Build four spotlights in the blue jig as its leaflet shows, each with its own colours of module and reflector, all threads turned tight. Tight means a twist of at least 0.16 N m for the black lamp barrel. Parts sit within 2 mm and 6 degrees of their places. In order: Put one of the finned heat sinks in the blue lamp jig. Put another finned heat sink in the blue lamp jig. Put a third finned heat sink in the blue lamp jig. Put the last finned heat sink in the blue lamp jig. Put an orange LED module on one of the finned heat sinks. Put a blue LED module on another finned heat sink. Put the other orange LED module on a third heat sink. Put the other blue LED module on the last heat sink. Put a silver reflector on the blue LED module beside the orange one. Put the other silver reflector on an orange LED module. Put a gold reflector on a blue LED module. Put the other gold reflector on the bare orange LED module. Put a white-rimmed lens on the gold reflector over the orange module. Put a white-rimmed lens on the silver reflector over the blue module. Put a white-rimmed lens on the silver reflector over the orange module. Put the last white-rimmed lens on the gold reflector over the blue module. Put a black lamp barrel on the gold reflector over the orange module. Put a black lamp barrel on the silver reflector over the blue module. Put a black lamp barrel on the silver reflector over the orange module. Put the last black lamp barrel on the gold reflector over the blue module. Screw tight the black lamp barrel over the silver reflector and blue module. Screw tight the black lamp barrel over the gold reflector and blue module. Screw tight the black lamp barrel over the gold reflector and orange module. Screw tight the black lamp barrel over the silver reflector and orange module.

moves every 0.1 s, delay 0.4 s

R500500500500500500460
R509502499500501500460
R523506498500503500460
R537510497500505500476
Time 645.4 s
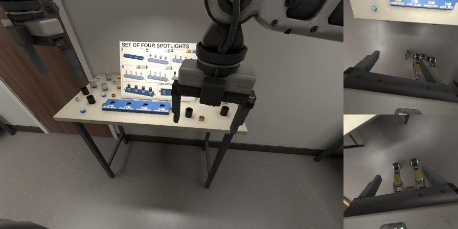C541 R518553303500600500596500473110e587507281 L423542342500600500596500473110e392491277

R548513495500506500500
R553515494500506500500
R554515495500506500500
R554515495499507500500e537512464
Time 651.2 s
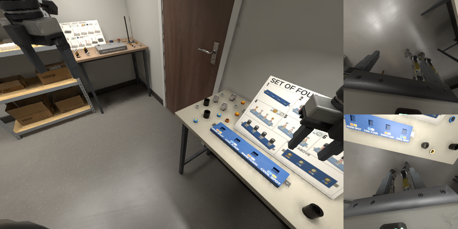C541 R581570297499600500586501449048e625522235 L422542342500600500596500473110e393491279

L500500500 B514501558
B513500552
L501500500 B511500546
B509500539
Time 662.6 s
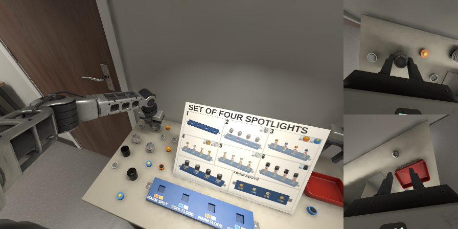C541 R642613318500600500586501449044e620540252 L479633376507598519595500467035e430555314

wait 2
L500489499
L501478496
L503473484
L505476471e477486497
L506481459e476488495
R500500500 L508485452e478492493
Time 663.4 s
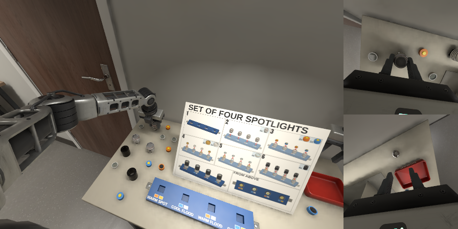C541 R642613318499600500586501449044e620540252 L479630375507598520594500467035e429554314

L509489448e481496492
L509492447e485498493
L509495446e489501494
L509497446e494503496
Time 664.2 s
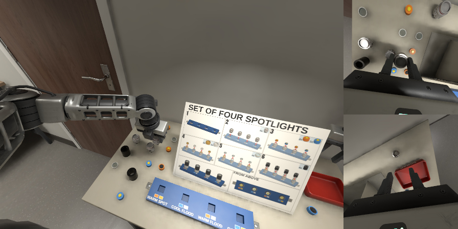C541 R642613318499600500586501449044e620540252 L485617339507598520595500467035e414548310

L508506451e511515500
L507510456e513517500
L505515468
L503518480
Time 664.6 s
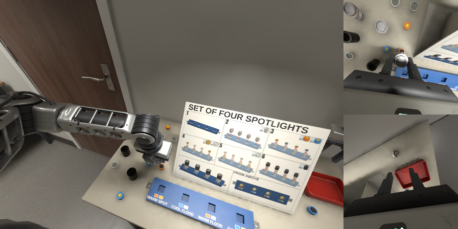C541 R642613318500600500586501449044e620540252 L489616317507598520595500467035e414551309

L502517491
L501512498
L500506500
L500502500
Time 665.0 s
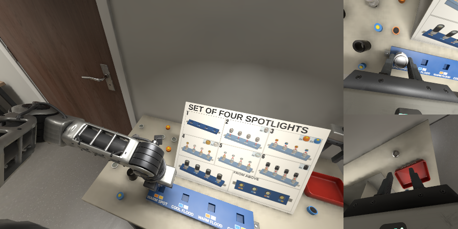C541 R642613318499600500586501449044e620540252 L491621300507598520595500467035e418558309

hold
hold
L500503500500497500500
L500506500500495500500
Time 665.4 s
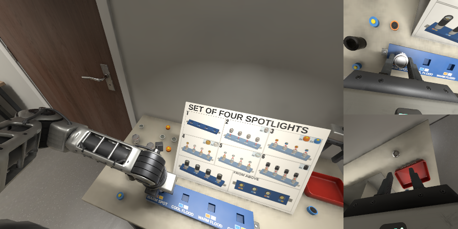C541 R642613318500600500586501449044e620539252 L492626299507598519595500467035e420561308

L499507500500495500500
L499506500
L500504500500506500500
L500505500500512500500
L500506500500505500500
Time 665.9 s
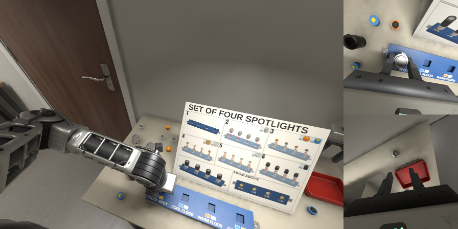C541 R642613318500600500586501449044e620539252 L492627299506598520596500471035e420562308

L500503500500495500500
L500503500500495500500
L500503500500500500500
L500502500
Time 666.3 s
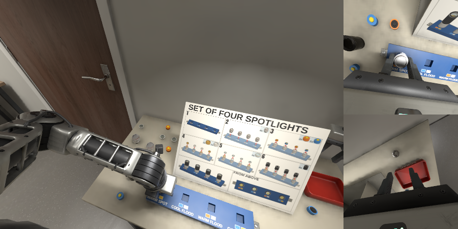C541 R642613318500600500586501449044e620540252 L492629299507598519594500465035e419562307

hold
hold
L500502500500500500515
hold
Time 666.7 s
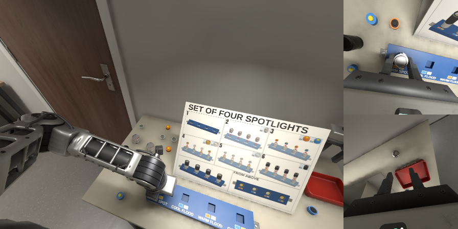C541 R642613318500600500586501449044e620539252 L492630299507598520595500468035e420563307

hold
hold
R502497497500502500500 L499493500e499494503
R505493492500507500500 L499481500499501500500e499489505
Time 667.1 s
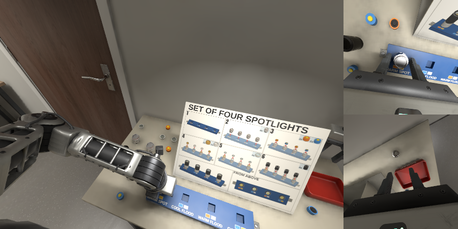C541 R642613318500600500586501449044e620539252 L492631299507598520595500468050e420563307

R508489486500511500500 L498470504498501501500e496483507
R510486481500514500500 L496464510496500501500e493478507
R510485481500515500500 L490465519495500502504
R509487484500513500500 L482470527494500502500
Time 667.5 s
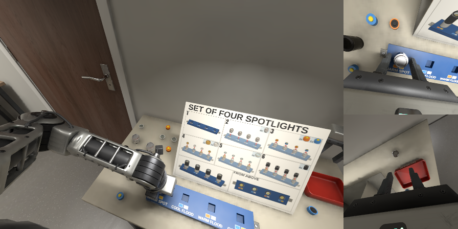C541 R642612317500600500585501447044e620539251 L492629299507598519595500468050e420563307

R506490489500509500500 L476477534494500502500
R504493493500506500500 L473482537494500502500
L471486536494500502500
R501499499500501500500 L472488535495500502500
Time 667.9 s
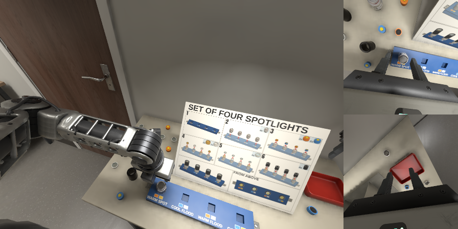C541 R646606310500600500572501431044e624536244 L488614305505599514594500467054e416554310

L475490531496500502500
L479492526497500501500
L485495519498500501500
L490497512
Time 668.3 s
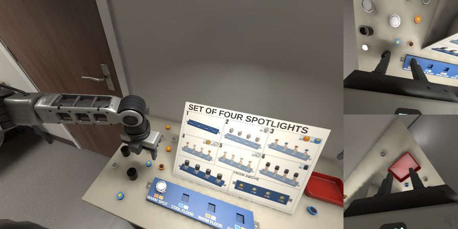C541 R648604307500600501567501426044e626535240 L477607320502600505594499467054e406545306

L495498506499500501500
hold
hold
hold
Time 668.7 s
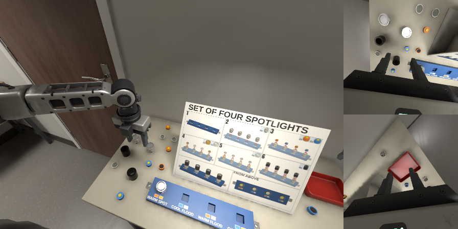C541 R648604307500600501567501426044e626535240 L469604330501600500594499467054e402541304

R500503500 L500502500
R500509500e500507501 L500509500e500506500
R500517500e500514502 L500518500e500513500
R500522500e499518502 L500522500e500518501
R500522500e500520501 L500522500e500520500
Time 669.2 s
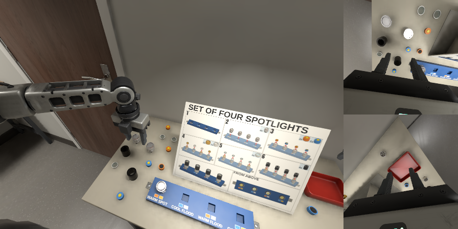C541 R648604307500600501567501426044e626535240 L468604331500600500594500467054e401541304

R500518500e500519501 L500518500e500519500
R500515499e500517500 L500515500e499517500
R500510500e501514500 L500510500e499514500
R500504500
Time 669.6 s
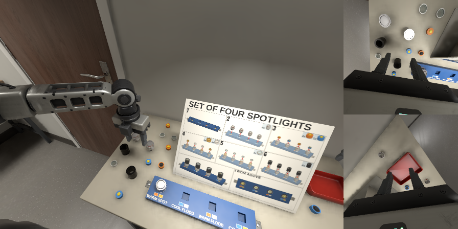C541 R648606307500600500567500426044e625535240 L468605331500600500594500467054e402541304

hold
hold
hold
L498501500
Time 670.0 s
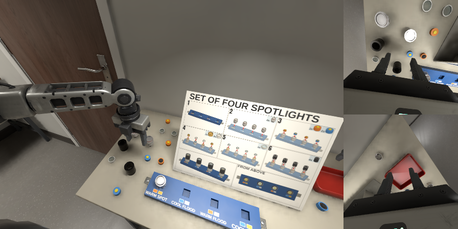C541 R648605307500600500567500426044e625535240 L468604331500600500594500467054e401541304

R500500500 L486500502
L473501505
L466504509
L468508513
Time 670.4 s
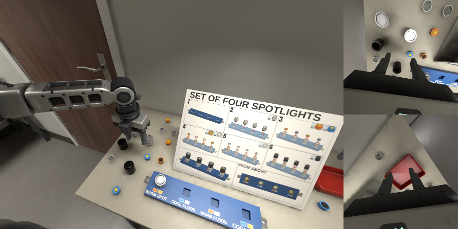C541 R648604307500600501567500426044e626534240 L468604331500600500594500467054e401540304

L478514516
L490518517
L498516514
L500510510
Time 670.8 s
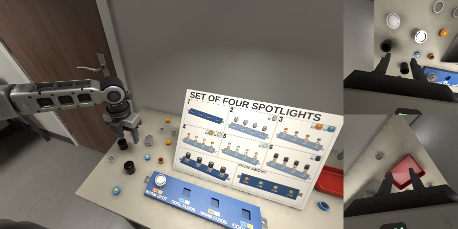C541 R648604307500600501567501426044e626534240 L459604333500600500594500467054e396539299

L500505504
hold
hold
hold
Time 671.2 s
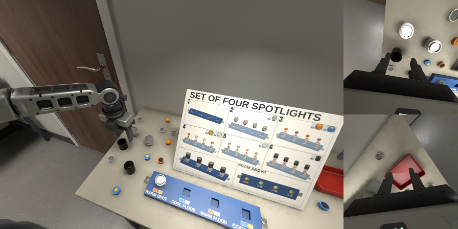C541 R648604307500600501567500426044e626534240 L453611339500600499594499467054e395541298

L504501512
L508502524
L511506529
L510510528
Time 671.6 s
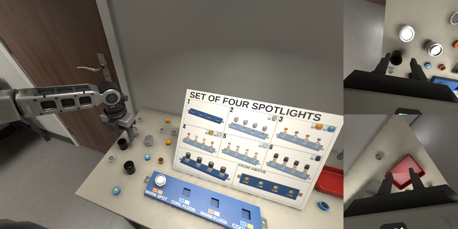C541 R648604307500600501567501426044e626534240 L453612340500600500594500467054e396541299

L507513521e517504512
L504514513501499500500
L502511506
L501507502
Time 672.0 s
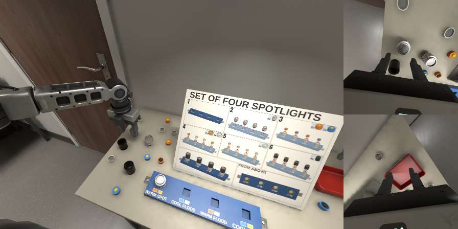C541 R648604307500600501567500426044e626534240 L456614350500600499594500467054e401543303

hold
L500501500
L500500500500500500475
hold
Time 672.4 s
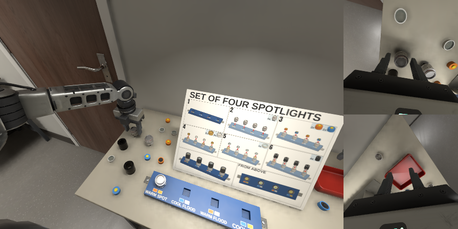C541 R648604307500600501567500426044e626534240 L458619355500600500595500468054e407545307

L500500500
hold
hold
L500500500500500500492
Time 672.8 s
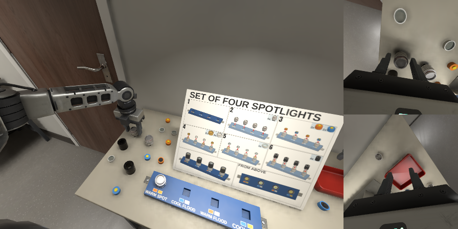C541 R648604307500600501567500426044e626534240 L458619355500600500595500468038e407546307

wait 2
L501488499500499500500
L503476496500498500500
L511469485500495500500
L520471473500492500500
L527476464500492500500
L532482460499492500500
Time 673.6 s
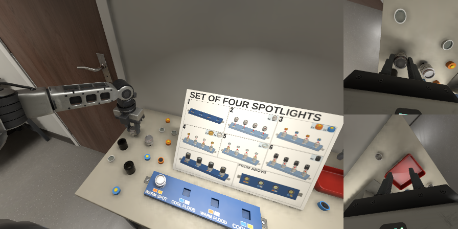C541 R648604307500600500567500426044e626534240 L458616355500600500595500469035e407545307

L535487458499493500500e509498507
L537491457500493500500e515500510
L537495457500493500500e520502512
L538498457499493500500
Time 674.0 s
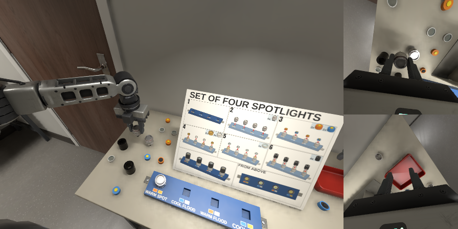C541 R648604307500600501567500426044e626534240 L467605342500600501598500479035e405542306

L538500458499493500500
L539501458499493500500
L539503459500493499500
L538505459500493499500
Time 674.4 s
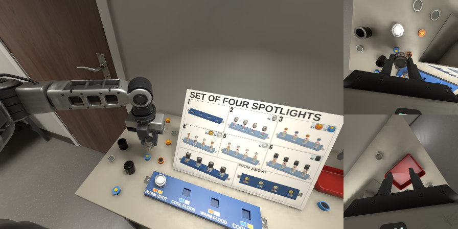C541 R648604307500600501567500426044e626534240 L483602324500600501599500489035e411542310

L536508460500493500500
L534511464499493500500
L526516473499493500500e533514500
L516519483500493500500e520512498
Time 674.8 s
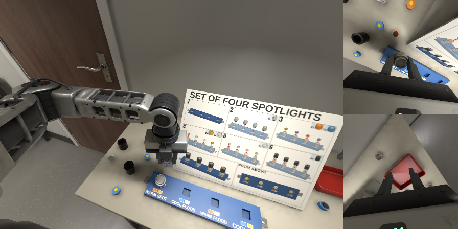C541 R648604307500600500567500426044e626534240 L499602306500600500600500499035e426546316

L507518492
L503513497500499499500
L500507500
hold
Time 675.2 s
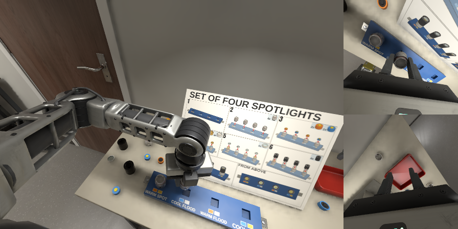C541 R648604307500600501567500426044e625534240 L512608293499600500600501509035e443553317

hold
L500500500
L500500500500499500500
L500503500500497500500
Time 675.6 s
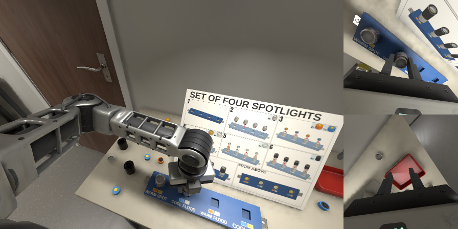C541 R648604307500600501567501426044e626534240 L513613291500600500599500511035e445556316

L500505501500495500500
L500507500500495500500
L500507500
L500505500500506500500
L499506500499513500500
L499507500499506500500
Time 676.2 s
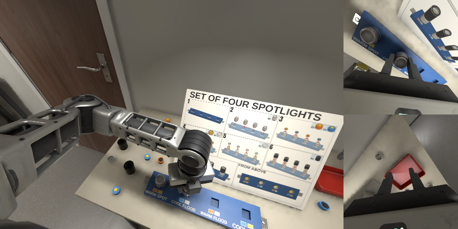C541 R648604307500600501567500426044e626534240 L513614292500600500599500515035e445557316

L499509500500496501500
L499510500500495501500
L500511501500499501500
hold
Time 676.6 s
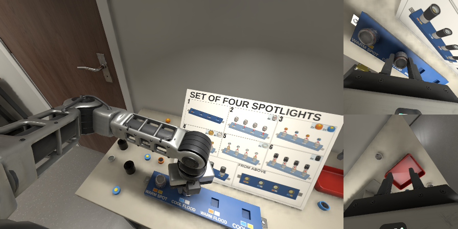C541 R648604307500600501567501426044e626534240 L513615292500600500600500509035e445557316

hold
L499509502
hold
L499507503
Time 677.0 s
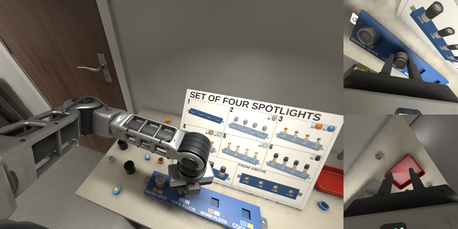C541 R648604307500600501567501426044e626534240 L513615292501600500599499512036e445558316

L499503504
L498499506
L498497506
L497496504
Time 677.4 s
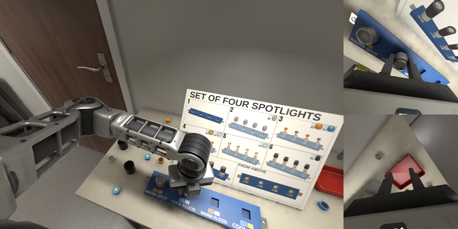C541 R648604307500600501567501426044e626534240 L513616291501600500599499512035e445558316

L499497502500501500500
hold
L501500500
hold
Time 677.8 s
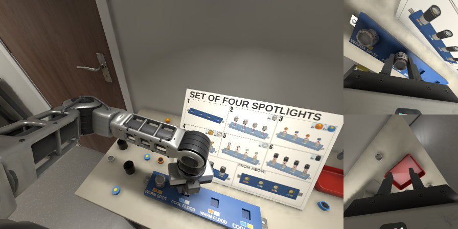C541 R648604307500600500567501426044e625534240 L513615292500600500599500512035e444558316

hold
hold
L500503499500495500500
L500505499500490500500
L500506500500490500500
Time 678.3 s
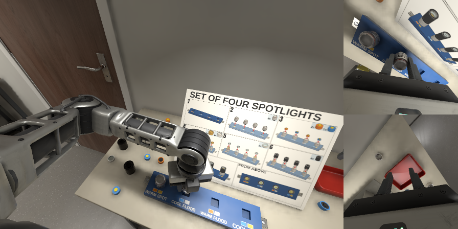C541 R648604307500600501567501426044e626534240 L513614293500600500599500511035e444557316

L500507500500494500500
L500507500500503500500e500499501
L500507500500513500500
L500507500500518500500
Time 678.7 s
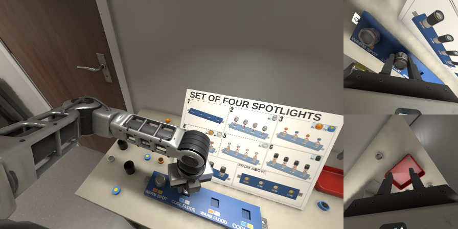C541 R648604307500600501567501426044e626534240 L513615293500600500598500520035e444558316

L500507501500517500500
L499508501500504500500
L498508501500491500500
L498509501500489499500
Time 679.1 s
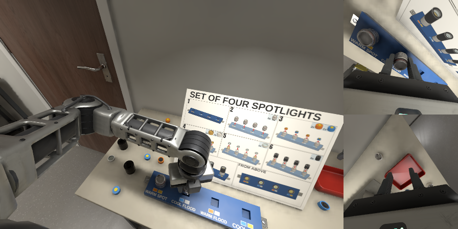C541 R648604307500600501567501426044e626534240 L513615293500600500599500512035e445557316

L498510500500493500500
L498512500500498500500
L498513500499502500500
hold
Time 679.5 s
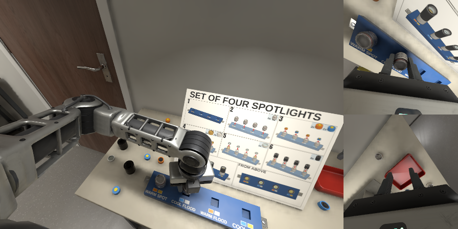C541 R648603307500600501567501426044e626534240 L513616293500600500599500510035e445557316

hold
L498509499
hold
L498508499
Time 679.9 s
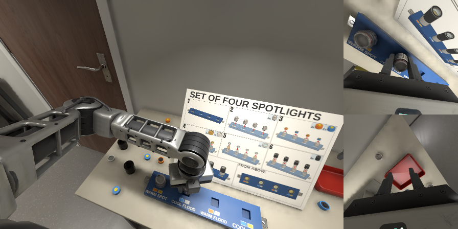C541 R648603307500600501567501426044e626534240 L513617293500600500599500512035e445558316

L498504499
L498500499
L499498498
L500496499
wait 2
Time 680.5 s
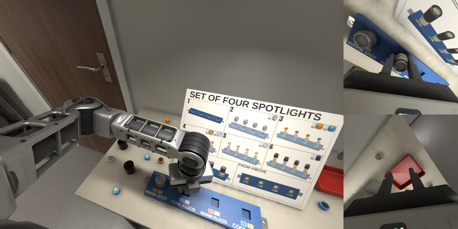C541 R648604307500600501567501426044e626534240 L513617293500600500599500512035e445558316

hold
L500503500
L499505499
L499506499500498500500
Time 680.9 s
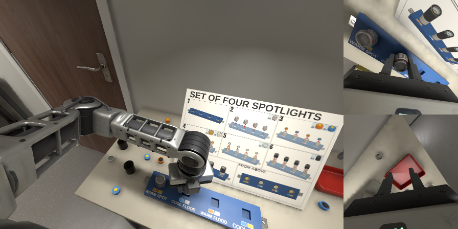C541 R648603307500600501567501426044e626534240 L513616292500600499599500512035e445558316

L499505500500497500500
L499505499500501500500
L499505498500505500500
L500506498500501500500
L500506498500496500500
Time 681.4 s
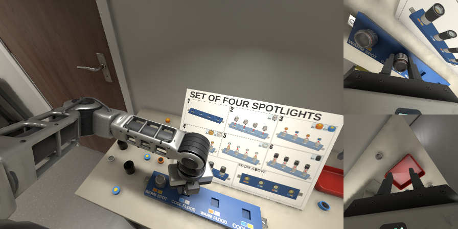C541 R648603307500600501567501426044e626534240 L513617292500600500599500513035e444558315

L501505499499499500500e502499500
L501505500499504500500
L501505501500501500500
L500505502500496499500
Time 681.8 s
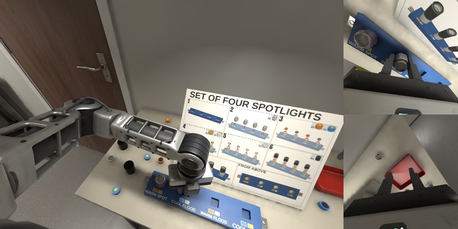C541 R648603307500600501567501426044e626534240 L513617292500600500599500511035e445558316

L499505502500499499500
L498506501500504500500
L498507500500501501500
L498509500500496501500
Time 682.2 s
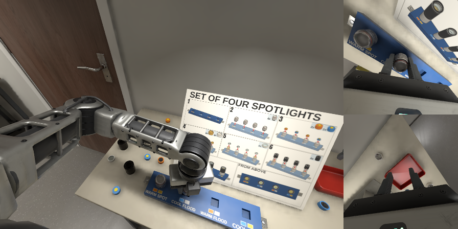C541 R648604307500600501567501426044e626534240 L513617292499600500599501511035e446558316

L499512500500497501500
L499514500500501502500
L498513501
hold
